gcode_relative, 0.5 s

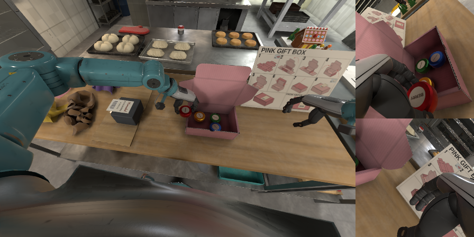R 453 -359 173, 8 3 -100, 94 34 9, 44, tips 15 17 124, 21 76 125, 4 76 125. L 451 41 116, 1 -3 -100, -42 91 -3, 51, tips 15 -12 125, 21 -78 125, 4 -78 125. Base. Camera 124 14 541, 54 11 -83, 19 -98 0

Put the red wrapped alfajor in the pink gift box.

T1 G91 G1 X0.0 Y0.0 Z0.0 A0.0 B0.0 C0.0 S44.2
T2 G91 G1 X-10.1 Y-71.4 Z-5.7 A-0.2 B0.0 C-1.5 S36.1
